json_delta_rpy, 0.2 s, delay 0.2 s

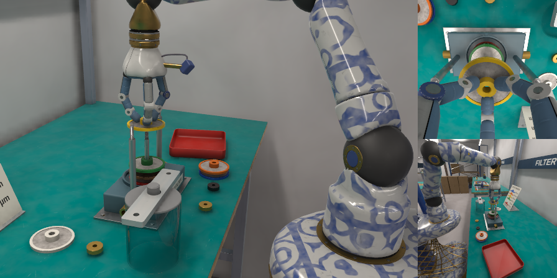R 479 -190 196, 0 0 -100, 72 69 0, 21, tips 0 -20 146, 16 9 145, -15 9 146. Base. Camera 393 639 475, -6 -93 -36, -100 4 5

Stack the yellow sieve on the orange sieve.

{"arm": {"grip": 0.05, "index": {"index_x": 0.3, "index_y": -1.2, "index_z": 0.6}, "middle": {"middle_x": 0.1, "middle_y": -1.0, "middle_z": -1.0}}}
